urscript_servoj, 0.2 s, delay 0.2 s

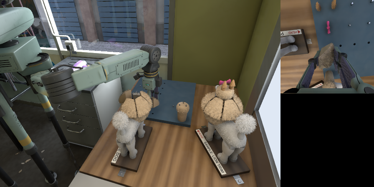R joints 58 109 -91 99 -72 86 -111, 734 -63 98, 1 0 -100, 48 88 0, 34. Torso joints 619. Base. Camera 664 -747 631, 2 82 -57, 100 -7 -7
servoj([1.0134, 1.9024, -1.5805, 1.7291, -1.2503, 1.5037, -1.9358])
rq_move(182)
set_torso([0.619])
set_base([0.000, 0.000, 0.0000])

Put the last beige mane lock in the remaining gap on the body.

servoj([1.0659, 1.9641, -1.4026, 1.6718, -1.1658, 1.6832, -1.4933])
rq_move(190)
set_torso([0.618])
